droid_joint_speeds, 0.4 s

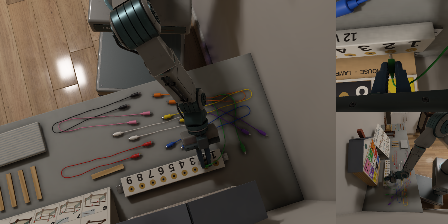R joints -12 47 21 115 26 -40 152, 625 278 59, 78 25 -58, -31 95 0, 10. Torso joints 489. Camera 726 166 1309, -21 -1 -98, -3 100 -1

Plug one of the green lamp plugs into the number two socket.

[0.00, 0.12, 0.00, -0.04, -0.05, -0.07, 0.02, 1.00, 0.000]
